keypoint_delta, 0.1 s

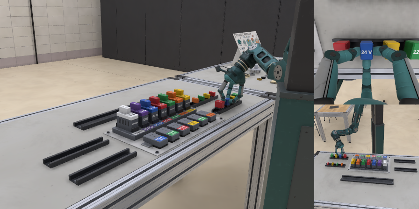R 331 398 1304, -16 98 13, 93 10 34, 18, tips 0 -20 151, 18 10 151, -10 6 148. Base. Camera 1245, 1 31 95, 100 -2 0

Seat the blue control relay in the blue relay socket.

R495468495490500495511502503t500535476i458475459m531482471 B500500500
